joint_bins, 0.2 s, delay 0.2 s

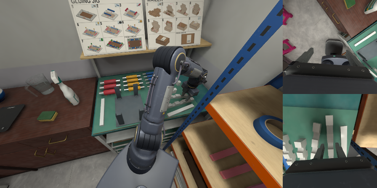R joints 65 13 -48 93 19 60 10, -28 -622 84, 0 0 -100, -79 61 0, 37. L joints -27 25 0 49 -19 114 20, 458 145 392, 0 0 -100, 0 -100 0, 110. Torso joints 478. Base. Head -58 49. Camera 13 -68 639, 35 -56 -75, -85 -53 0

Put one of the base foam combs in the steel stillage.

129 129 128 128 129 127 127 86 128 128 128 128 128 128 128 255 128 128 128 128 128 128
